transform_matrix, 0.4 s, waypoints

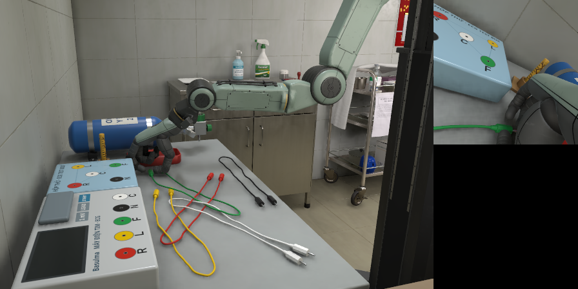R 713 -8 5, 9 1 -100, 95 -29 9, 9, tips 22 36 129, 24 76 131, 8 52 90, -13 48 79. Base. Camera 679 1000 385, -15 -95 -29, -99 15 0
matrix: 0.292 0.952 0.092 0.713 0.956 -0.294 0.006 -0.008 0.032 0.086 -0.996 0.005; gripper: 0.009; thumb: 0.022 0.036 0.129; index: 0.024 0.076 0.131; middle: 0.008 0.052 0.090; ring: -0.013 0.048 0.079
base: 0.000 0.000 0.000

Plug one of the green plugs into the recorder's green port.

matrix: 0.293 0.951 0.095 0.712 0.956 -0.295 0.005 -0.008 0.032 0.090 -0.995 -0.003
